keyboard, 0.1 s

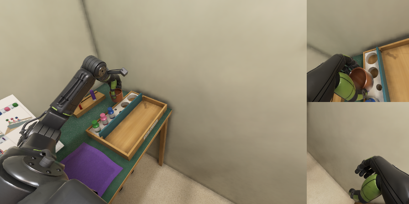R 512 415 41, 2 100 -2, 28 1 96, 42, tips 15 18 124, 21 75 125, 4 75 125, -12 76 122, -28 78 109. L -190 440 560, 0 100 -3, -10 -3 -99, 59, tips 15 -13 124, 21 -86 125, 4 -89 126, -13 -83 121, -28 -84 109. Base. Head 30 42. Camera 611, 0 67 74, 100 0 0

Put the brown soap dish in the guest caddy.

L> d11 f2 w18 e1 x15
